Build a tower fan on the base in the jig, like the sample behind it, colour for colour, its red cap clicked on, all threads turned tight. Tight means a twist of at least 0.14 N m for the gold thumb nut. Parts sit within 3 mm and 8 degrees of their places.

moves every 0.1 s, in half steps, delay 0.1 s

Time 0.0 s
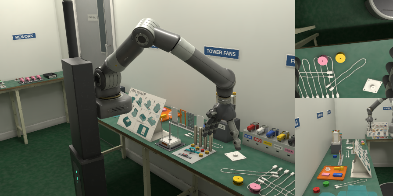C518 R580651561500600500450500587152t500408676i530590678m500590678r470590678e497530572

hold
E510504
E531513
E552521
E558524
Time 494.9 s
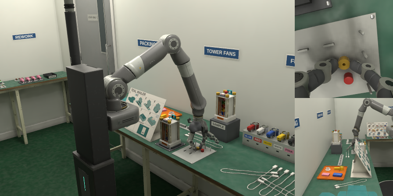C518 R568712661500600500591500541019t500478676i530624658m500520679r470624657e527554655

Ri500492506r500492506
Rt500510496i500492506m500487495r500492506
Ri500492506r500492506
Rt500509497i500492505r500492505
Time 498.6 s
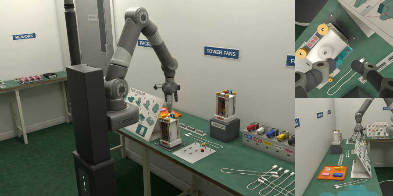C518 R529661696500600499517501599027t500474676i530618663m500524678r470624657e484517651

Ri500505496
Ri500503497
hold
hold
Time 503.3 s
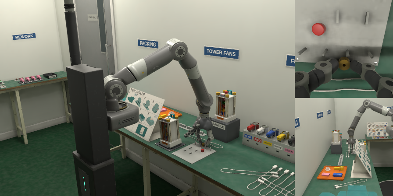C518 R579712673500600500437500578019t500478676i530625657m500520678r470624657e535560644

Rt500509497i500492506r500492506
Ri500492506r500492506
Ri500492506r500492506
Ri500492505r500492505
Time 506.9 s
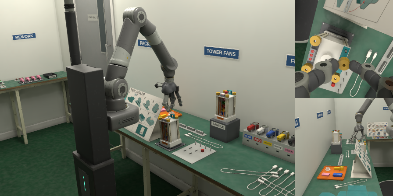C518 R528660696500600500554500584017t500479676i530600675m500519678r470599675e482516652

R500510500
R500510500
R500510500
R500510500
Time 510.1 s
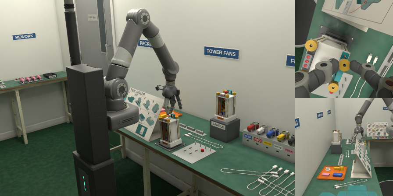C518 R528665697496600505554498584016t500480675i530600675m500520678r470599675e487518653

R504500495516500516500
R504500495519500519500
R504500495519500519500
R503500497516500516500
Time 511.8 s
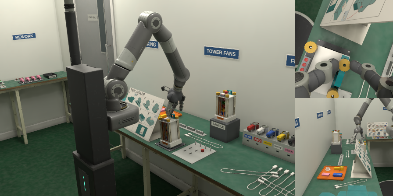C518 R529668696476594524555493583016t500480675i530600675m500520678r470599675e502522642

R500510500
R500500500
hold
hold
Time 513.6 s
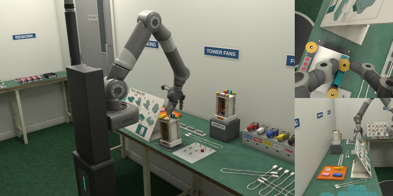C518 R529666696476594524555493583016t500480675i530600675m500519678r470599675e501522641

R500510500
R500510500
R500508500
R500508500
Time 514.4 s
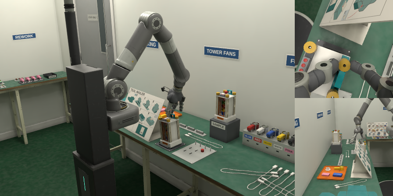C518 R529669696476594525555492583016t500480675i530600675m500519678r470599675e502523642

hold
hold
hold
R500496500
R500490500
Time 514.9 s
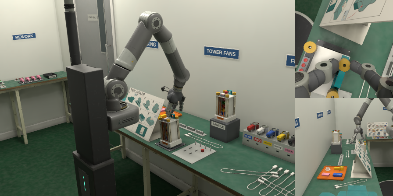C518 R529669696476594524555492583016t500480675i530600675m500519678r470599675e502523642

R500488500
R500490500
hold
R500498500
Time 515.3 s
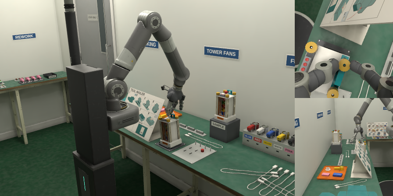C518 R529666696476594524555493583016t500480675i530600675m500519678r470599675e501522641

hold
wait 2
R501504498
R501508498
R503510499
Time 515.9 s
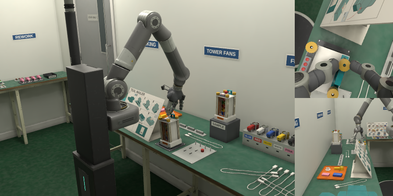C518 R529667696476594524555493583016t500480675i530600675m500519678r470599675e501522641

R503512499
R501512498
R501512498
R501498498
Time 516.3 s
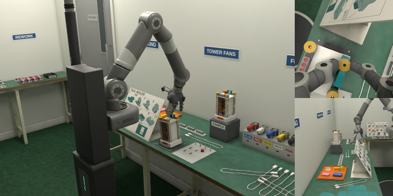C518 R529669696476594524555492583016t500480675i530600675m500520678r470599675e503523642

hold
R500500500
hold
hold
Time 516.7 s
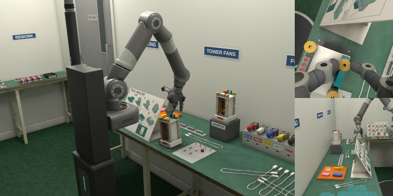C518 R529668696476594524555493583016t500480675i530600675m500520678r470599675e502523642

hold
R501496498
R501490498
R500488500
R500490500
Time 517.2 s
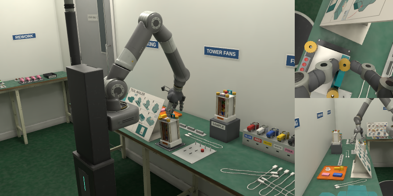C518 R529668695476594524555493583016t500480675i530600675m500520678r470599675e502522641

hold
hold
Rt500507498m500486495
hold
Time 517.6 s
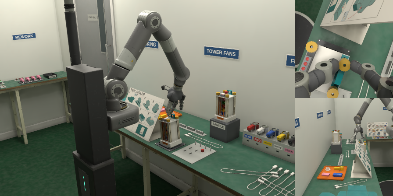C518 R529666696476594524555493583016t500480675i530600675m500520678r470599675e501522641

hold
R499500502496500499500
R497500503493500496500
R496500507490500492500
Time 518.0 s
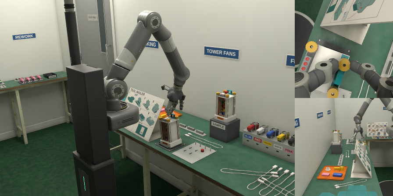C518 R529666696476594523555493583016t500480676i530600675m500519678r470599675e501522642

R492502510486500491500
R492504510484498490500
R493502508486498491500
R496500505489500494500
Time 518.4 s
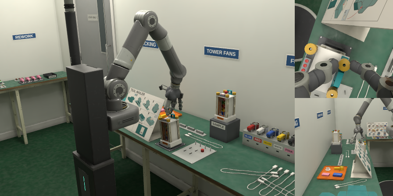C518 R528667697482597514554498584016t500480676i530600675m500519678r470599675e496521648

R497500501
R500502500497500497500
hold
R497500501500500500500
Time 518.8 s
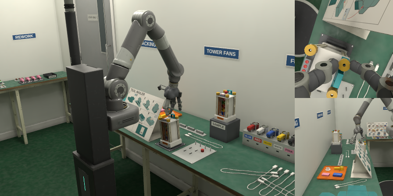C518 R528667698485599509555500584016t500480676i530600675m500519678r470599675e493521651

hold
hold
R500500500502500505500
R502502501505500510500
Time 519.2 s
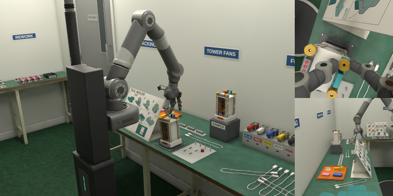C518 R528667698485599509555500584016t500480676i530600675m500519678r470599675e493521651

R504504499506500508500
R503506499504500506500
R498506499
R500510500501500503500
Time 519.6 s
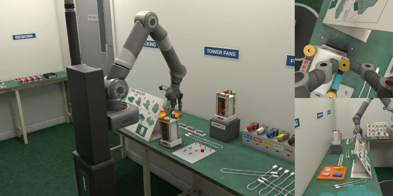C518 R528668698480597512555501584016t500480676i530600675m500519678r470599675e497522649

R501512498
R501510498
R501504498
hold
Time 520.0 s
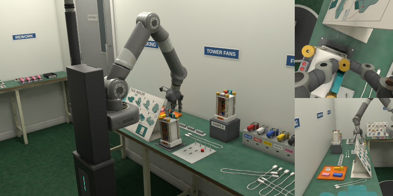C518 R528670698478597513554501584016t500480676i530600675m500519678r470599675e499524650

R500500500
hold
Rt500506498m500490496
Rt500502499m500496499
Rt500499500m500501500
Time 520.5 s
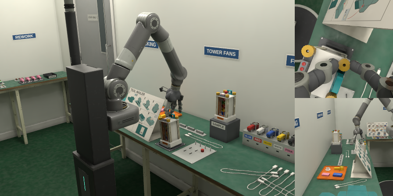C518 R528670698479597513554501584016t500480676i530600675m500519678r470599675e499524650

Rt500498500m500502500
Rt500497500m500503500
Rt500497500
Rt500497500i500502499r500502499
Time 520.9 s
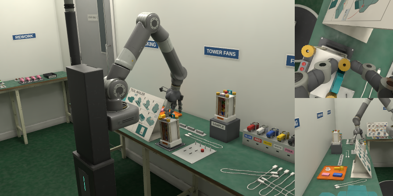C518 R528670698479597513554501584020t500478676i530600675m500521678r470599675e499524650

Ri500513492r500513492
Ri500518488r500519488
Ri500518487r500518487
Ri500512490r500512491
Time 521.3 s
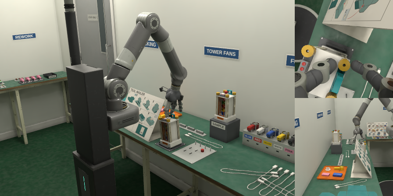C518 R528670698479597513554501584025t500475676i530610669m500523678r470610669e499524650

Ri500508493r500508493
Ri500505496
R500498500r500502498
R500484500r500505496
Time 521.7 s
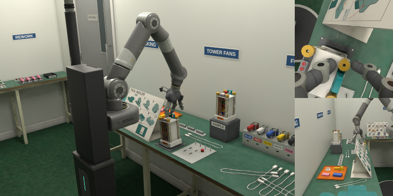C518 R528670698479597513554501584025t500475676i530622659m500523678r470622659e499524650

R500468500
R501452498r500503497
R501444492501502503500
R509446469507502511500i500501499
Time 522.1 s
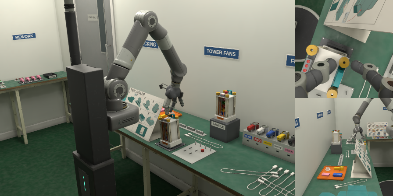C518 R528664698479597513554501584025t500475676i530624657m500523678r470625657e495520647

R518456443511502517500
R525486420511504517500
R527516410509504516500
R526530407509504516500
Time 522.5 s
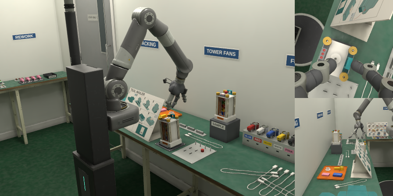C518 R530655689472594519556500583025t500475676i530625657m500523678r470625657e495517637

R527538410509502516500
R522556423510502514500
R518574443510504514500
R509590469510504514500
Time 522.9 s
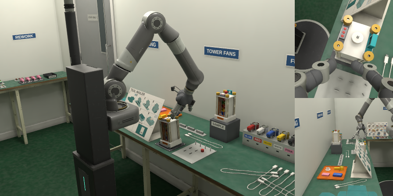C518 R536662669462588527558500582025t500475676i530625656m500523678r470625657e508524629

R504598489510502514500
R501602496508502513500
R502600501509504511500
R500592500509504510500
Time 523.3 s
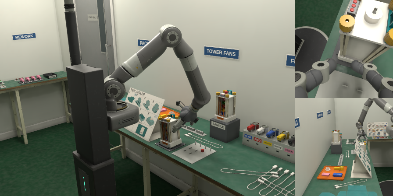C518 R537685663451580535559501580025t500474676i530625656m500523678r470625657e528542625

R501582498508504507500e550584490
R501568498505502504500
R500554500
R500538500
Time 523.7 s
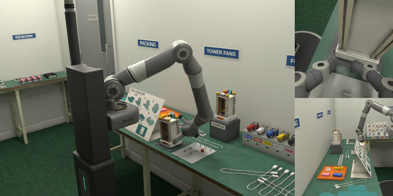C518 R537703663446574541561500579025t500474676i530625656m500523678r470625657e539561622

R500526500
R500514500
hold
hold
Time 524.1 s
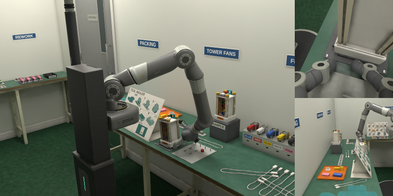C518 R537710663447574541561500579025t500474676i530625656m500523678r470625657e542566622

hold
hold
hold
R499500504
R496500505
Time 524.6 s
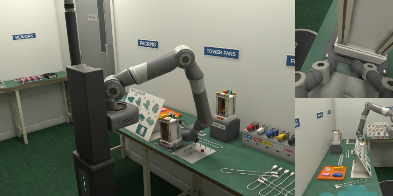C518 R537710663447574541561500579025t500474676i530625656m500523678r470625657e542566622

R494500506
R496500507
R496500507
R494500506
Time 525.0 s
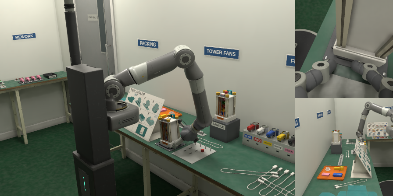C518 R536710665447575541561500579025t500474676i530625656m500523678r470625657e542566623

R494500506m500501500
R493500508
R493500508
R494498506
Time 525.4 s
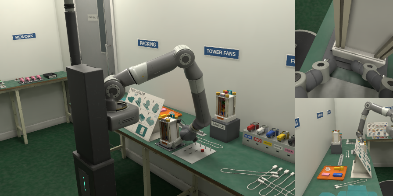C518 R536710666447575541561500579025t500474676i530625656m500523678r470625657e542566624

hold
Rm500502501
Rm500503501
hold
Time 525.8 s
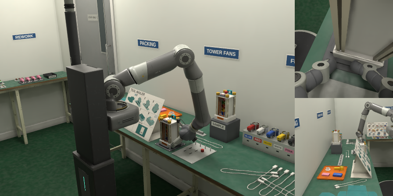C518 R535710667447575541561500579024t500474676i530625656m500522677r470625657e541565624

R499500502
R504500495
R511500487m500504502
R515500482m500502501
R514498484m500499500
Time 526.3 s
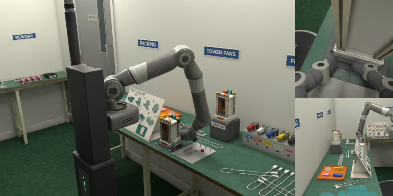C518 R536710665447575541561500579027t500474676i530625656m500525678r470625657e542565623

R508484490
R503464497
R500438500496498494500
R497418501490496486500
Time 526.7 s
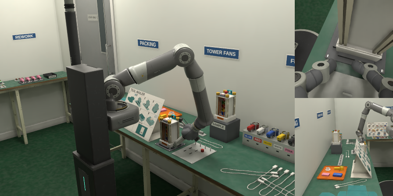C518 R538706663447575541561500579026t500474676i530625656m500524679r470625657e540562622

R497404503485494482500
R497396503485492482500
R499394504486492480500
R496396507486492480500
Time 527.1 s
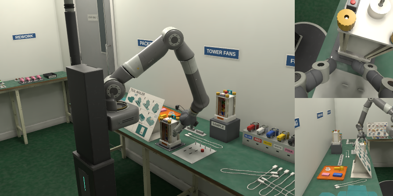C518 R538686663456584532558500581026t500474676i530625656m500524679r470625657e526540627

R491404526484492478500
R485416550483492477500
R479436573484492478500
R476456589486492478500
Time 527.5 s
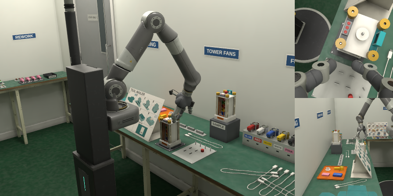C518 R536665668471594519554500584026t500474676i530625656m500524679r470625657e502520633

R473466597486492478500
R473474597486492478500
R476500581487492476500
R484526558487494476500
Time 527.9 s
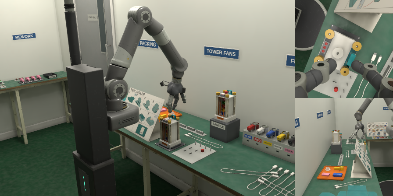C518 R531657689486599507549500587026t500474676i530625656m500524679r470625657e488515643

R491534531491496482500
R496528511497496490500
R501516498499498496500
hold
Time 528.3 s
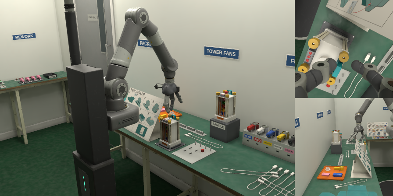C518 R528663697499600500545500589026t500474676i530625656m500524679r470625657e485517652

R498500499
hold
hold
hold
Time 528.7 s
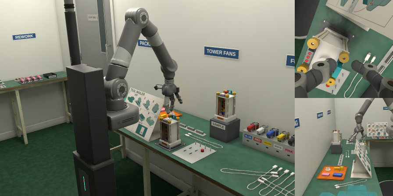C518 R529663697500600500545500589026t500474676i530625656m500524679r470625657e485517652

R500504500500504500500
R500508500500508500500
R500512500500514500500
R502514501500518500500
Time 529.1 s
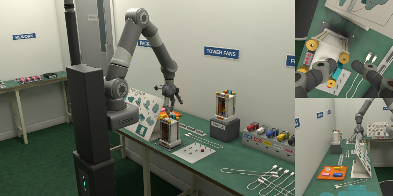C518 R529664697500600500549500587026t500474676i530625656m500524679r470625657e485518653

R500514500500516500500
R500512500500512500500
R500514500
R500518500
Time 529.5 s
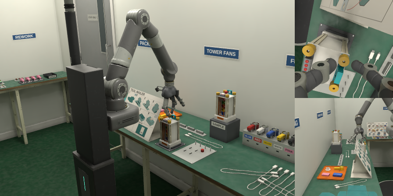C518 R529667697500600500558500582026t500474676i530625656m500524679r470625657e486519655

R500518500
R500512500
R501506498
hold
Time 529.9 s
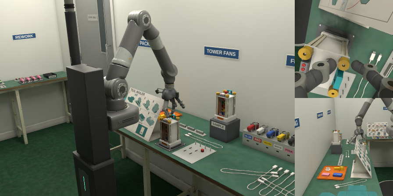C518 R529671697500600500558500581026t500474676i530625656m500524679r470625657e488521657

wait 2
Rt500505500m500494500
hold
Rt500505500m500494500
Rt500501500m500498499
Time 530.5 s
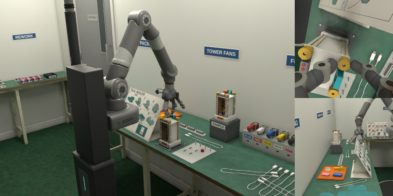C518 R529671697500600500558500581020t500477676i530625656m500520679r470625657e488521657

Rt500503498i500498502m500493497r500498502
Rt500507497i500493506m500488495r500493506
Rt500509497i500493506m500486495r500493506
Ri500492506r500492506
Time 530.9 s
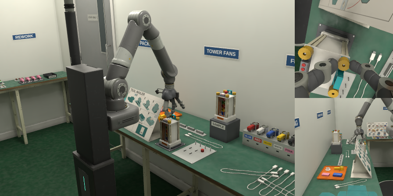C518 R529671697500600500558500581017t500478676i530623658m500519678r470623659e488521657

Ri500492506r500492506
Ri500492506r500492506
Ri500492505r500492505
Ri500492505r500492505
